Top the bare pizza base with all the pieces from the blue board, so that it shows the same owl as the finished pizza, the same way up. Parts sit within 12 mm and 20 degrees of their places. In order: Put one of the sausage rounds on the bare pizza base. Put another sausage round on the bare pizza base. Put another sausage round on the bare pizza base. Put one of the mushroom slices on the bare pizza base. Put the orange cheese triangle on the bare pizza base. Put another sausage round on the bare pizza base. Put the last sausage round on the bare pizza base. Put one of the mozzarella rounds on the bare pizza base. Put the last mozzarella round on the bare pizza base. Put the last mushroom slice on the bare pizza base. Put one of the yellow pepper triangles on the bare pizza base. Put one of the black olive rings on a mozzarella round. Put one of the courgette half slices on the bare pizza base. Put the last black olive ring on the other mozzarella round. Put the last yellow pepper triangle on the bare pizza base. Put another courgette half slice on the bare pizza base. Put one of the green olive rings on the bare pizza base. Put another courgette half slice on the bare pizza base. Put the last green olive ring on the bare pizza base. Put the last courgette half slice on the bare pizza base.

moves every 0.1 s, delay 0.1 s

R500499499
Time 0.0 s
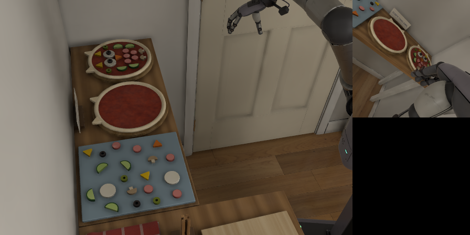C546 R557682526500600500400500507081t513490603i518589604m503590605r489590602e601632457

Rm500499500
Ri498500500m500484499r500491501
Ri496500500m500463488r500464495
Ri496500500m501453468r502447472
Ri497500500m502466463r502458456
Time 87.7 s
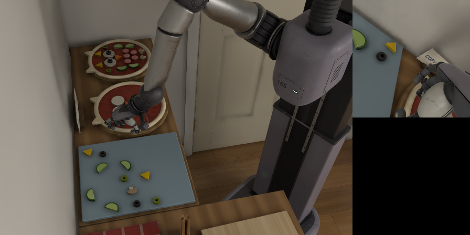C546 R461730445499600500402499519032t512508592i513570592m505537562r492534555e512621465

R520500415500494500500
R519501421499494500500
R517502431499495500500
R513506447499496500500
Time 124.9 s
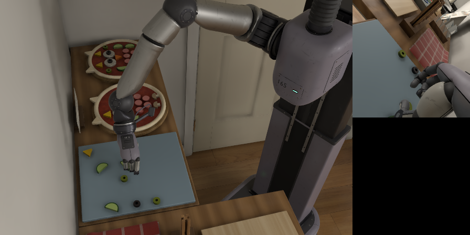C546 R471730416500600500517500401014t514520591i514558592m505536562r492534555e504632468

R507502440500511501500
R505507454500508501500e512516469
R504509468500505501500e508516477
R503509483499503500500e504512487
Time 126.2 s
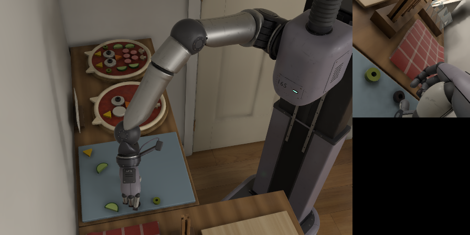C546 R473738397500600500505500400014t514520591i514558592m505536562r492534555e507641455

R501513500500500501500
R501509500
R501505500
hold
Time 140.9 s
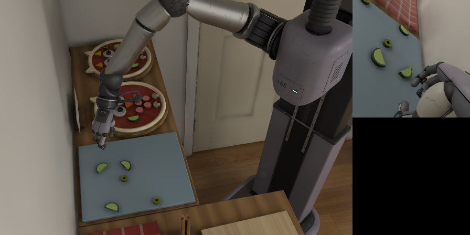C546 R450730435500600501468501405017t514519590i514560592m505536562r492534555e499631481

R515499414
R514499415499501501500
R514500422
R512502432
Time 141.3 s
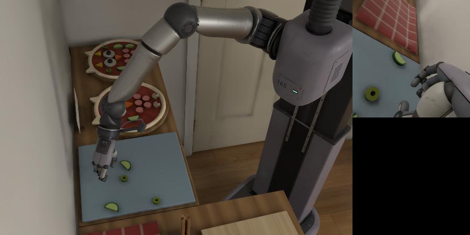C546 R453730410500600500468500405017t514519590i514560592m505536562r492534555e505636462

R510507448
R507510463
R505509480
hold
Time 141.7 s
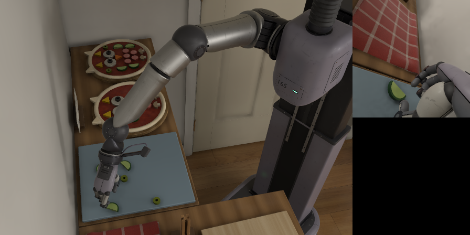C546 R456734395500600500467500405017t514519590i514560592m505536562r492534555e509644452

hold
R501499500
hold
hold
R501505500t500502500i500498500
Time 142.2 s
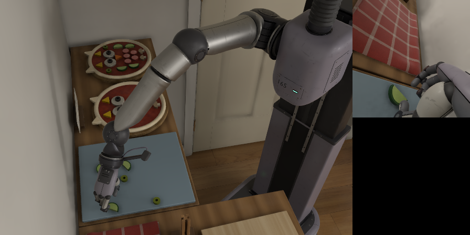C546 R456734395500600500467500405017t514519590i514560592m505536562r492534555e509644452

R501512501500499500500t501504499i501496498m500500499r500500499
R501517501t500501500i500499500m500500501r500499500
R500517501t500503499i500497499m500500499r500500499
R501513500t500499500i500500501m500500501r500500501
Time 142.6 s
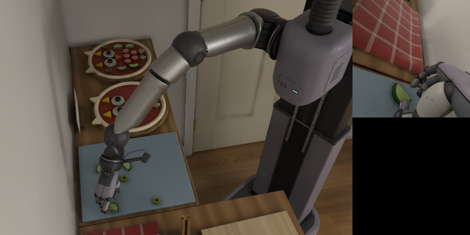C546 R456738395500600500468500405013t514521590i514558591m505536562r492534555e508649452

R501509500t500502499i500497499m500500499r500500499
Rt500499501i500501501m500500501r500500501
hold
hold
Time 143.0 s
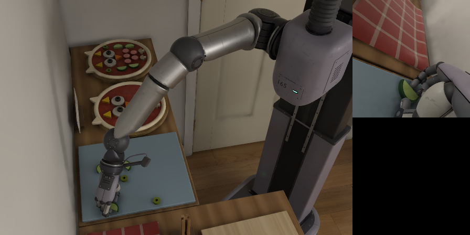C546 R456741395500600500468500405012t514522590i514557591m505536562r492534555e507651452

Ri500501500
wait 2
Rt500505500i500495500
hold
Ri500495500
Rt500499499i500499499
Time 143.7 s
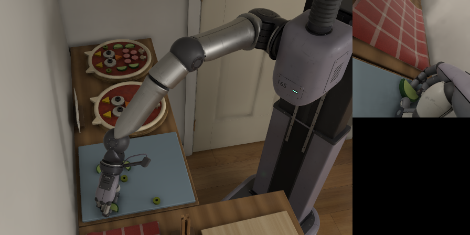C546 R456741395500600500468500405009t514524591i514555592m505536563r492534556e507651452

Rt501501498i501497498m500500498r500500499
Rt501504498i501495497m500500497r500500497
hold
R501496500t500505499i501495499m500500497
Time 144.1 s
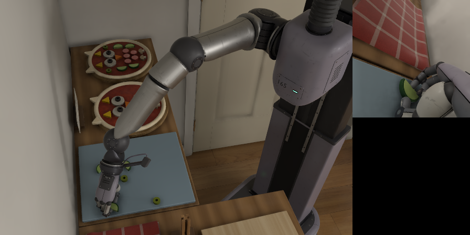C546 R456741395500600500468500405008t515524590i515554591m505537560r492534554e507651452

R501493500r500500498
R501488500t500505498m500500497r500500498
R502485506501499500500t501506498i501494498r500500498
R503481517501498500500e499476508
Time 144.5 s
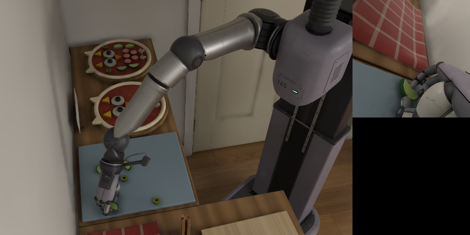C546 R456738395500600500468500405007t514525590i515553592m506537557r492534551e508648452

R504479535500496500500m500500497r500500498e494466522
R506478554500493500500
R509481570500491500500
R511487579500489500500m500501498r500501498
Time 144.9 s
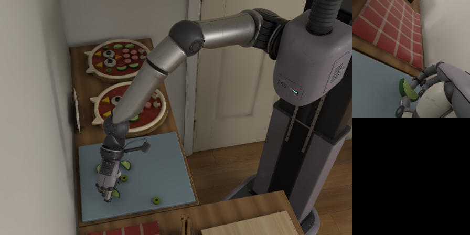C546 R457732410500600500475500403007t515525590i515553592m506537554r492534549e504636463

R512493583500489500500
R512497584500489499500
R512499584501489499500e495486557
R511500584501489499500r499501499e499489551
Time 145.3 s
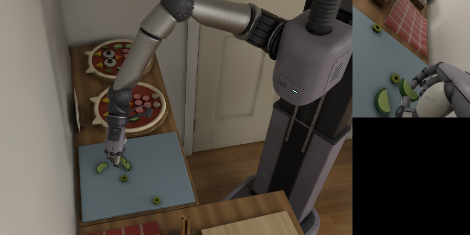C546 R460730435499600500485500401008t515525590i515553592m506538553r492535548e500628485

R511500585501488500500e502491547
R511500585500489500500e504494545
R511500585500489500500
R510500585501489499500
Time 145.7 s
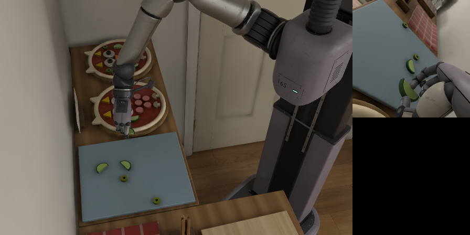C546 R463730463499600499498499400008t515525590i515553592m506538553r491536547e501626501

R510499586501489499500
R510499586501489499500
R510500582501489500500e504507529
R509502575501490500500
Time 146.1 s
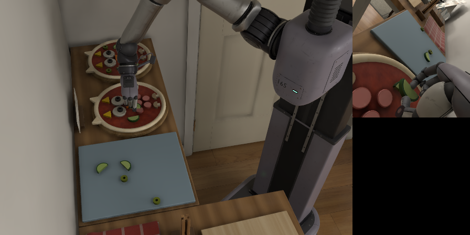C546 R466730491500600499511499401008t515525590i515553592m506538553r491536547e503626514

R508505561502492500500
R506509545501494500500
R504512528
R502513514
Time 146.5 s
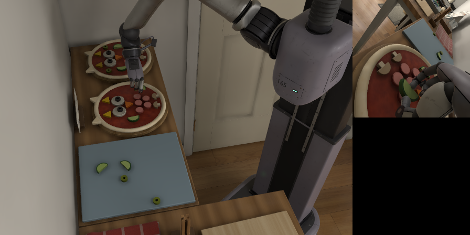C546 R468732511499600499520500402008t515525590i515553592m506538553r491536547e503631520

R501513505
R501512500
R501511499501500500500
R500508499
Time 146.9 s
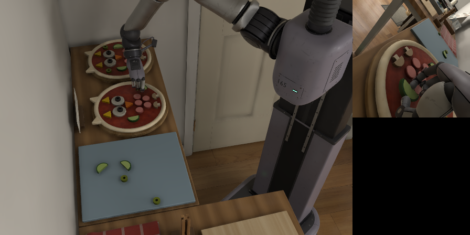C546 R468737514500600500521500402008t515525590i515553592m506538553r491536547e502634522

R500505499
hold
hold
hold
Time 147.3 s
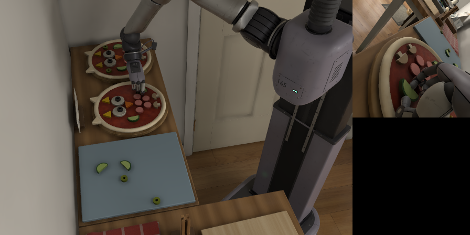C546 R468739513500600500521500402008t515525590i515553592m506538553r491536547e502636522

hold
R501499500
Rt500503499i500497498
Rt500499500i500499500
Rt500498500i500501500
Rt500497500i500503500
